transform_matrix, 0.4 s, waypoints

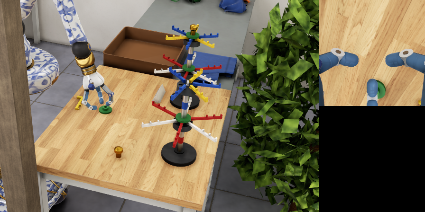R 500 -89 99, 39 -11 -91, -91 13 -40, 45, tips 0 -30 133, 27 15 133, -26 16 132. Base. Camera 1071 -1540 1132, -19 82 -55, 96 27 7
matrix: -0.161 -0.906 0.392 0.500 -0.986 0.127 -0.112 -0.089 0.052 -0.404 -0.913 0.099; gripper: 0.045; thumb: 0.000 -0.030 0.133; index: 0.027 0.015 0.133; middle: -0.026 0.016 0.132
base: 0.000 0.000 0.000

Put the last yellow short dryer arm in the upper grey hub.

matrix: 0.081 -0.996 0.034 0.366 -0.994 -0.078 0.070 -0.014 -0.067 -0.039 -0.997 0.066; thumb: 0.000 -0.031 0.133
